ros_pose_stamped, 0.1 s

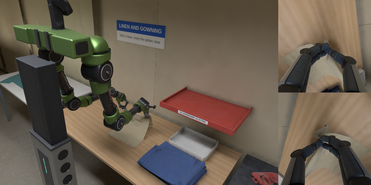R 661 -101 181, 33 3 -94, -75 -60 -28, 0, tips 0 -13 143, 12 -1 144, -12 0 144. L 644 160 181, 33 2 -94, 83 -49 28, 0, tips 0 9 144, 12 4 144, -12 -1 145. Base. Camera -524 -1007 1107, 69 58 -43, 65 -76 1
right_pose: {position: {x: 0.6605, y: -0.1008, z: 0.1807}, orientation: {x: -0.881, y: 0.441, z: -0.144, w: 0.087}}
right_gripper: {position: 0.0000}
right_thumb: {thumb_x: 0.0000, thumb_y: -0.0126, thumb_z: 0.1427}
right_index: {index_x: 0.0115, index_y: -0.0008, index_z: 0.1442}
right_middle: {middle_x: -0.0115, middle_y: -0.0004, middle_z: 0.1442}
left_pose: {position: {x: 0.6441, y: 0.1604, z: 0.1813}, orientation: {x: 0.850, y: 0.499, z: 0.153, w: 0.075}}
left_gripper: {position: 0.0000}
left_thumb: {thumb_x: 0.0000, thumb_y: 0.0090, thumb_z: 0.1435}
left_index: {index_x: 0.0115, index_y: 0.0035, index_z: 0.1440}
left_middle: {middle_x: -0.0115, middle_y: -0.0007, middle_z: 0.1453}
base: {forward: 0.0000, left: 0.0000, turn_left: 0.000}

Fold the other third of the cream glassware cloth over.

right_pose: {position: {x: 0.6790, y: -0.0967, z: 0.1809}, orientation: {x: -0.878, y: 0.439, z: -0.163, w: 0.097}}
right_thumb: {thumb_x: 0.0000, thumb_y: 0.0089, thumb_z: 0.1306}
right_index: {index_x: 0.0115, index_y: -0.0169, index_z: 0.1351}
right_middle: {middle_x: -0.0115, middle_y: -0.0163, middle_z: 0.1351}
left_pose: {position: {x: 0.6576, y: 0.1646, z: 0.1806}, orientation: {x: 0.842, y: 0.505, z: 0.171, w: 0.085}}
left_thumb: {thumb_x: 0.0000, thumb_y: -0.0140, thumb_z: 0.1301}
left_index: {index_x: 0.0115, index_y: 0.0191, index_z: 0.1347}
left_middle: {middle_x: -0.0115, middle_y: 0.0180, middle_z: 0.1342}
